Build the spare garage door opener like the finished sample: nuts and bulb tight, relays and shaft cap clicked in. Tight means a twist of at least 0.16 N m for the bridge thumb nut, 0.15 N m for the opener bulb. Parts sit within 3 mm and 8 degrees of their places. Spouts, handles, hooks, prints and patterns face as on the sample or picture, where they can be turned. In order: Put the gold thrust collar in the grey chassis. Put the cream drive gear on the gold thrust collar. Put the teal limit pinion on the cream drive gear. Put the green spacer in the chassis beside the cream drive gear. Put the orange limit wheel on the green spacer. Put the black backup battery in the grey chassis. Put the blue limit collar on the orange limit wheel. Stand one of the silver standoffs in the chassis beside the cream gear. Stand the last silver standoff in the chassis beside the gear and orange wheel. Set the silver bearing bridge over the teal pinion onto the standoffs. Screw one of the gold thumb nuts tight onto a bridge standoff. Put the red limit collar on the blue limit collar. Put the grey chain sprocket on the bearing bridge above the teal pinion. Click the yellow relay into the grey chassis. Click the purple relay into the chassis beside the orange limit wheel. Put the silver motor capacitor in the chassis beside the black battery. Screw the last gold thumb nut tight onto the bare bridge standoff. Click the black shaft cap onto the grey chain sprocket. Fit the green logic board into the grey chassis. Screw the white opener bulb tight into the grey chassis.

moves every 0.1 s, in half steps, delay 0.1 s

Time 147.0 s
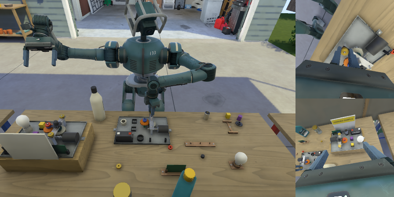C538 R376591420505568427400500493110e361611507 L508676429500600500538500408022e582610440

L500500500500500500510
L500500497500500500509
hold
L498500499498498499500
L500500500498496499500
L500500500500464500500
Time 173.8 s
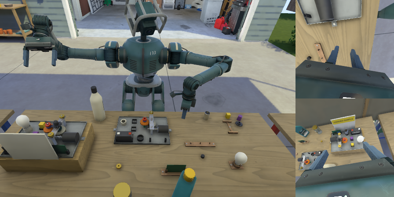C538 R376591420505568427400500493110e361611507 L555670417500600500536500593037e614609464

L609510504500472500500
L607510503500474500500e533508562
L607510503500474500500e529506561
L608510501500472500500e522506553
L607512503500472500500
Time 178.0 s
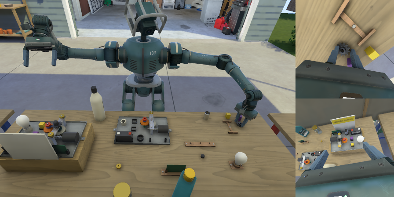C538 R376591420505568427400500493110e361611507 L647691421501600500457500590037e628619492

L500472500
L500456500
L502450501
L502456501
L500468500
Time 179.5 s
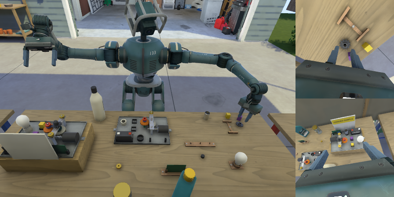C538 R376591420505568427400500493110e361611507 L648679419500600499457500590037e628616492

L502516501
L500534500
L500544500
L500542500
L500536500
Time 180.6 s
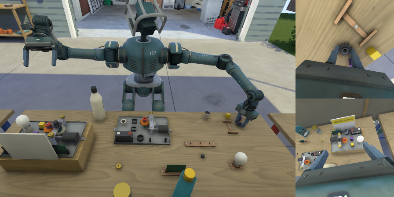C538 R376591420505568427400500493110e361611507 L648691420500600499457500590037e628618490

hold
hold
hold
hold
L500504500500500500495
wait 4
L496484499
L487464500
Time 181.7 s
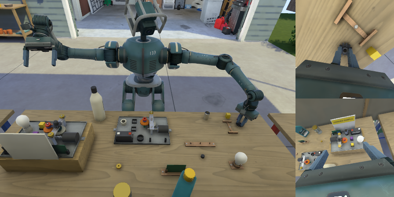C538 R376591420505568427400500493110e361611507 L648690420500600499457501590019e628618490

L457456499
L426460500
L403470500
L394478498
L393482497502502501500
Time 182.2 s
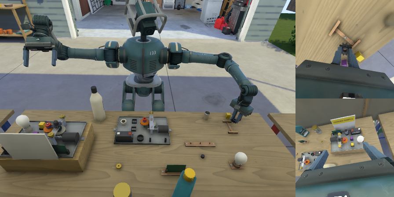C538 R376591420505568427400500493110e361611507 L634681419500600499457501590019e629617494

L393482497
L393484497503500500500
L392484499e491488470
L393482497e489486466
L393482497e485484458
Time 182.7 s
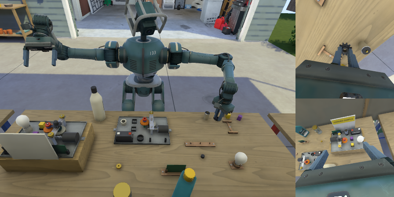C538 R377591420505568427400500493110e361611507 L608677418500600500457500590019e628615490

L393482497
L393482497
L393482497
L393484497
L394482498
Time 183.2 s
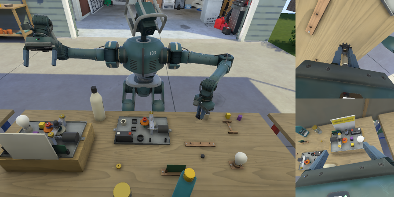C538 R377591420505568427400500493110e361611507 L576672417500600500457500590019e622612477

L394482498e453482433
L393482497500500500500e446474432
L394484496e439478432
L394482496500500500500
L394482496
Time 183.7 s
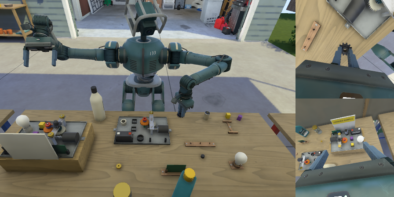C538 R376591420505568427400500493110e361612507 L548668416500600500457500590019e609607459

L394484498
L396484497
L397482495
L406484497500500500500e418482461
L426488498
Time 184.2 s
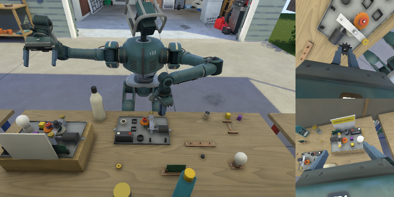C538 R376591420505568427400500493110e361611507 L519663415500600500457500590019e589603444

L450492499
L476494499
L493498499
hold
hold
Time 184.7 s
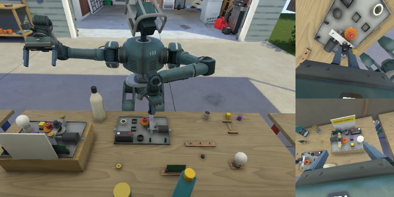C538 R377591420505568427400500493110e361611507 L507661415500600500457500590019e579601440

hold
L502516501
L502530501
L500532500
L500522500
L500516500
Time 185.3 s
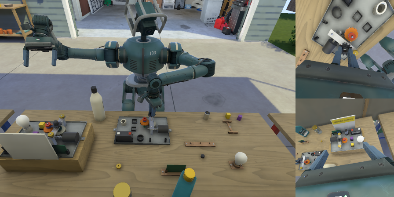C538 R377591420505568427400500493110e361611507 L508665415500600500457500590019e579604439

L500514500
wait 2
L500500500
hold
L500502500
L501514498
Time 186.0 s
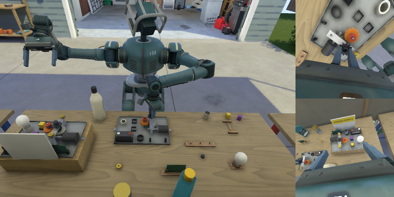C538 R377591420505568427400500493110e361611507 L508669415500600500457500590019e579605439

L501526498
L500526500
L500520500500500500510
L500510500500500500509
hold
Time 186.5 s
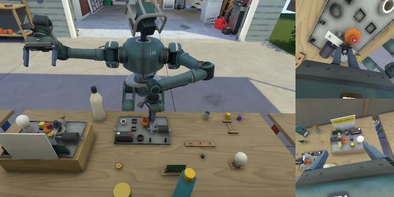C538 R376591420505568427400500493110e361611507 L508674415500600500457500590023e579608439

hold
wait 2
L502480501
L509460502500502500510
L536452506500504500500
L569462513500508500500
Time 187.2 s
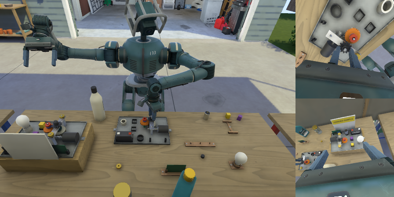C538 R376591420505568427400500493110e361611507 L509670415500600500458500591030e580606439

L594480516500510500500
L603500517500512500500e587502551
L608510518500512500500e590506560
L608510518500512500500
L608510518501512498500
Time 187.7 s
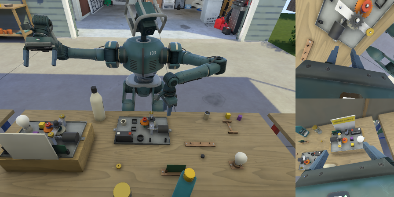C538 R376591420505568427400500493110e361611507 L532666419500600499466500594038e600605451

L608510518501512498500
L609512517500512500500
L607510516500512500500
L606510517500512500500
L606510517500512500500
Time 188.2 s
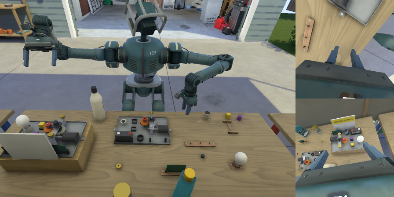C538 R377591420505568427400500493110e361611507 L561669424500600499477500597038e620610472

L608510518501512498500
L609510517501512498500
L607510516500514500500
L607510516500514500500
L607510516500512500500
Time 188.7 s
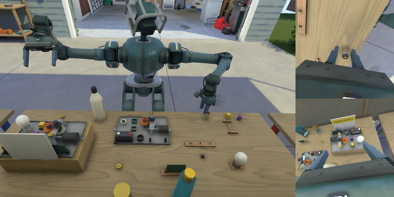C538 R376591420505568427400500493110e361611507 L590671429500600500488500599038e629615494

L607510516500512500500
L606510517498512499500
L607508516498512499500
L603508515500512500500
L596510514500512500500
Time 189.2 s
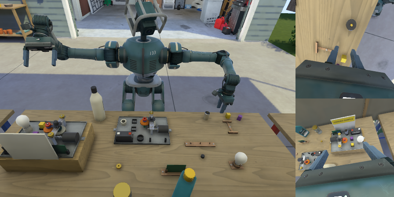C538 R377591420505568427400500493110e361611507 L619674433499600500499500600038e631618508

L575508511498510499500e499508512
L551504507500506497500e498508506
L525502504
hold
L500500500500500500500
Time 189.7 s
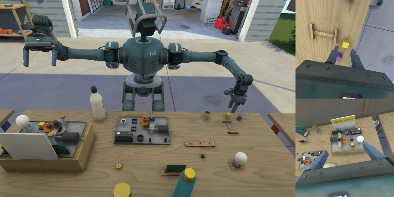C538 R376591420505568427400500493110e361612507 L636675436500600500506500600038e631619511

hold
L500502500
L499514502
L499530502500502500500
L499542502
L499546502
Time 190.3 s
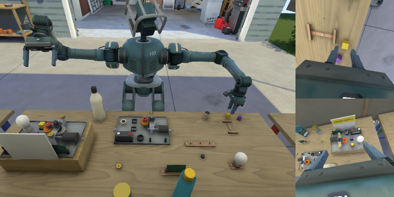C538 R377591420505568427400500493110e361612507 L636680436500600500507500600038e631619511

L499542502
L500534500
L500526500
L500522500
L500514500
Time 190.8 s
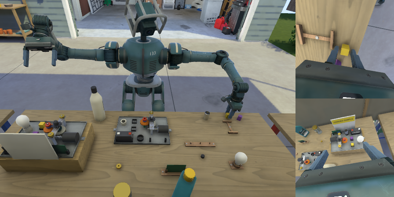C538 R377591420505568427400500493110e361612507 L636689437500600500507500600038e631619510

hold
hold
L500498500500500500474
hold
L500500500
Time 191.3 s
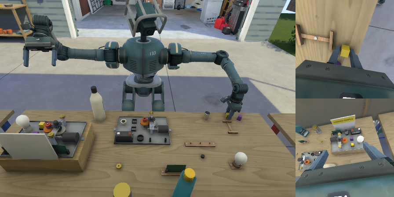C538 R376591420505568427400500493110e361612507 L636690437500600500507500600028e631619510

hold
hold
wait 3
L500482500
L497460500
L486434499
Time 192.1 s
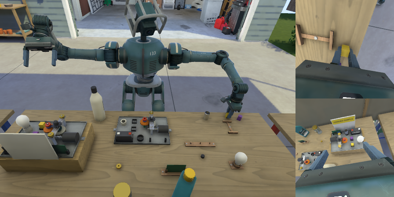C538 R376591420505568427400500493110e361612507 L636690437500600500507500600021e631619510

L467424497
L435442492
L410472488
L397488488
L395494488
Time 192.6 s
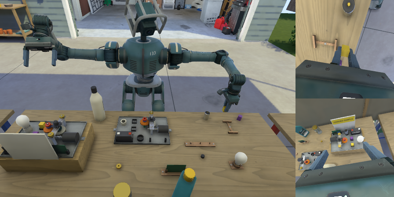C538 R376591420505568427400500493110e361612507 L623675435500600500507500600021e631619510

L393494487502498501500
L393494487
L396494487
L396494487500500500500
Re502500501 L396492487e483488431
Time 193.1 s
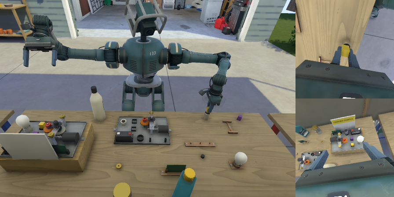C538 R377591420505568427400500493110e361612507 L595673431500600500506500600021e630618498

L395494488500498500500
L395492488
L395494491
L396494490
L395494491500498500500
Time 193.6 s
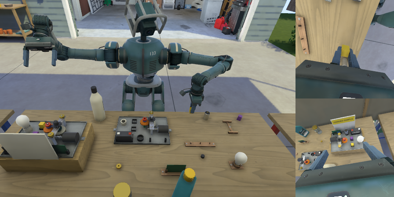C538 R377591420505568427400500493110e361612507 L567671428500600500505500600021e623615478

L395494494e445486418
L396492497e441486423
L396492497e430486424
L394494498
L394494498500498500500
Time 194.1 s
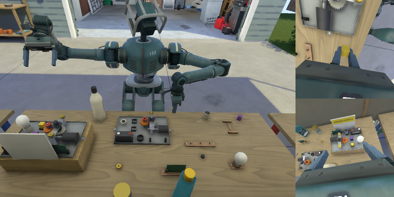C538 R377591420505568427400500493110e361612507 L539669426500600500504500600021e608612456

L394492498
L394494498
L394494498
L394494498
L394494498499498502500
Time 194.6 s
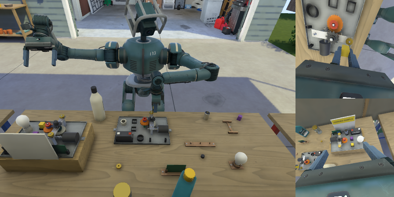C538 R377591420505568427400500493110e361612507 L510668426500600500503500600021e584611440

L394496498e400492475
L399506499e400494482
L423534498
L454562497
L481564498
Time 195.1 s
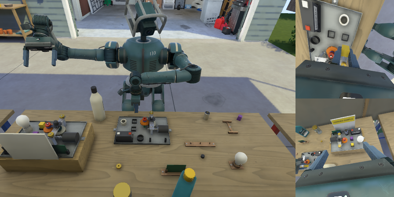C538 R376591420505568427400500493110e361612507 L484670426500600500503500600021e559611434

L493548499
L500524500
hold
hold
L500500500
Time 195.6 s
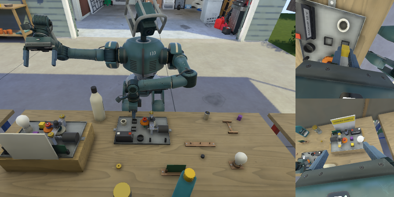C538 R377591420505568427400500493110e361612507 L481680426500600500503500600021e556616434

L500502500
L500516500
L502528501
L502528501
L502522501
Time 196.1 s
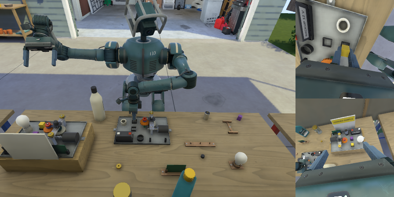C538 R376591420505568427400500493110e361612507 L481684426500600500503500600021e556618434

L500518500
L500514500
L500508500
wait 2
L500510500
L501514498
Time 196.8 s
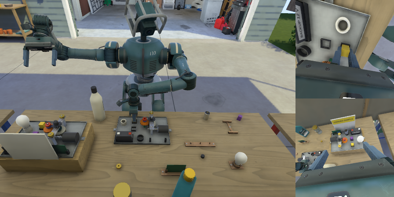C538 R377591420505568427400500493110e361612507 L482687426499600500503501600021e556620434

L500518500
L500522500
L500524500
L500528500
hold
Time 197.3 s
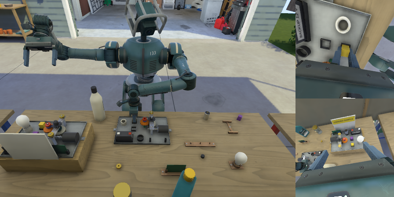C538 R377591421505568427400500493110e361612507 L482688426500600499503501600021e556620434

hold
hold
L500514500
L500508500
L499502502
L499496502
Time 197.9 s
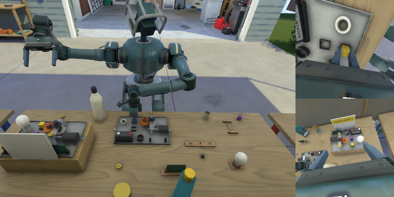C538 R377591420505568427400500493110e361612507 L482689426499600500503500600021e556621434

hold
hold
hold
L500500500
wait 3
L500498500500500500510
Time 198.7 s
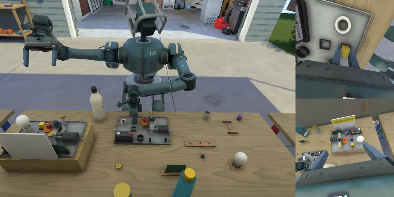C538 R377591420505568427400500493110e361612507 L482689426500600500503500600021e556621434

L500498500500500500509
L500498500
L500498500
hold
hold
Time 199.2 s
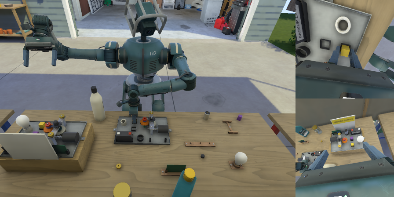C538 R377591420505568427400500493110e361612507 L482688426500600500503500600030e556620434

hold
L500482500
L500458500
L502430501
L509416502500498500509
L537424501500494500500
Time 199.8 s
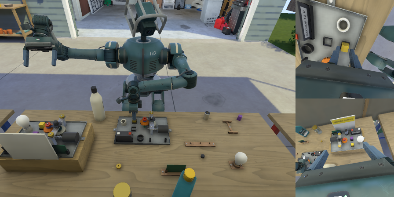C538 R376591420505568427400500493110e361612507 L482680426500600500503500600030e557616434

L570446502500490500500
L594474503501486498500
L604494503501484498500
L607506503500482500500
L607506503500482500500
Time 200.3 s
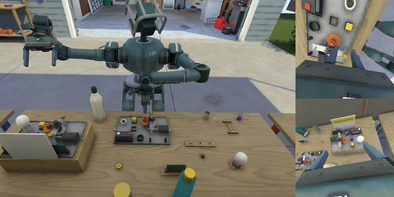C538 R377591420505568427400500493110e361612507 L500668426500600500493500600039e575610437

L606506502501482498500
L607506503501482498500
L607506503500484500500
L604504503500484500500e587502568
L604504503501484498500e577502570
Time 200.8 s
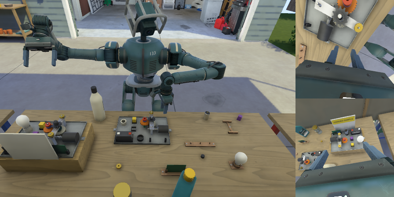C538 R376591420505568427400500493110e361612507 L529670427499600499477501597039e601612450

L606504502501484498500e569504574
L606506502500482500500
L606506502500482500500
L604506503501484498500
L606504502500484500500
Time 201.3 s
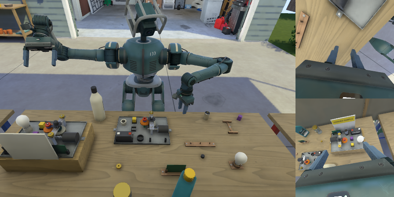C538 R377591420505568427400500493110e362612506 L557671428500600499462500592039e619614471

L607504503500482500500
L607504503500482500500
L606506504500482500500
L604506503500484500500
L604504503501484498500
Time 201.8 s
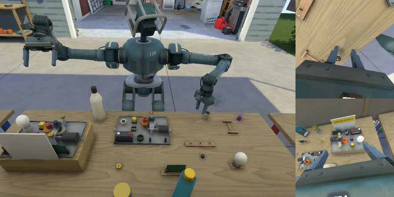C538 R377591420505568427400500493110e362612507 L586672429499600500447500585039e628617492

L606504502501482498500
L604506503500482500500
L606506504500484500500
L607504503498484499500
L606504502498482499500
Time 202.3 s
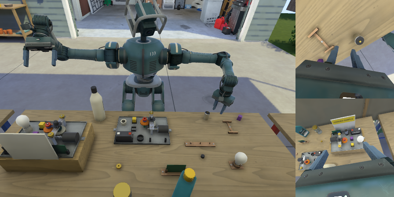C538 R377591420505568427400500493110e362612507 L614674430499600500435499576039e630619504

L604504503500482500500
L606506504500482500500
L604504503498484499500
L596504501498486499500
L573504501501488498500
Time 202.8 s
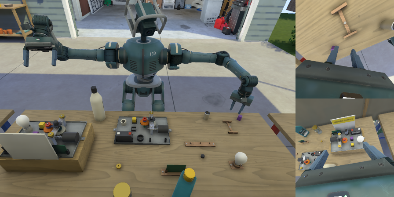C538 R377591420505568427400500493110e362612507 L643675431499600500424500565039e630619506

L548502500501492498500
L523500500
L507500501
hold
hold
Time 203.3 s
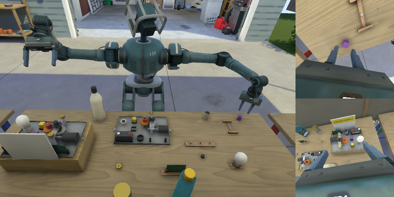C538 R376591420505568427400500493110e362612507 L654675432500600500420500560039e630619503

L499514502
L498530503
L496544505
L496548505
L498544503
